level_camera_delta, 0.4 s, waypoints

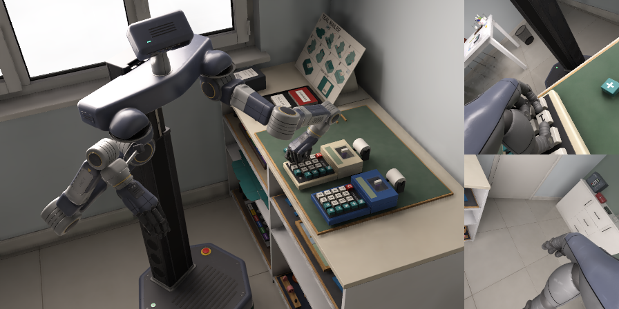R -307 1087 1088, 1 100 0, 80 -1 -59, 96, tips 15 -12 123, 21 106 124, 4 106 125, -13 107 122, -28 104 102. L 162 1356 1643, 0 100 0, 95 0 31, 8, tips 18 -30 107, 18 -61 108, 7 -45 63, -11 -42 57, -22 -42 51. Base. Camera 1406, -4 62 78, 100 7 0

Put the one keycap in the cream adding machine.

R500500500 L500497500500500500503t500503500i500497500m500500500r500500500l500500500 B500500500
